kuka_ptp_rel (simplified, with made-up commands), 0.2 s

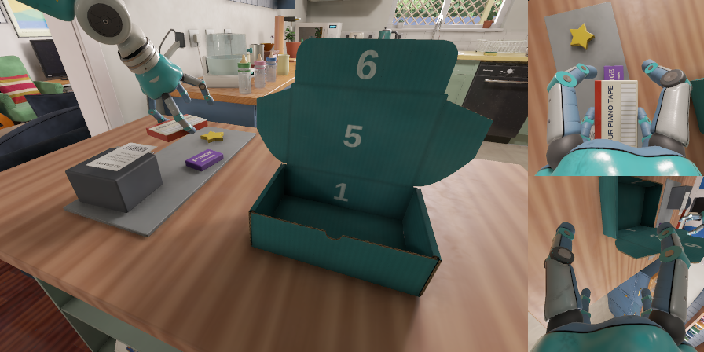R joints 52 44 -25 72 96 -90 -17, 550 -234 1063, 1 67 -75, 72 51 47, 126, tips 0 -73 123, 73 0 123, 0 73 123, -73 0 123. L joints 81 70 -100 90 -101 30 -12, 601 370 993, 56 -14 -82, 39 -83 41, 93, tips 0 53 124, 42 0 123, 0 -54 123, -55 0 123. Torso joints 533. Base. Head 20 31. Camera 161 31 1149, 80 29 -52, 34 -94 0

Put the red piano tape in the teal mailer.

L: PTP_REL {A1 0.05, A2 0.09, A3 1.28, A4 11.53, A5 -16.28, A6 6.27, A7 20.72}
L: GRIP(78.7)
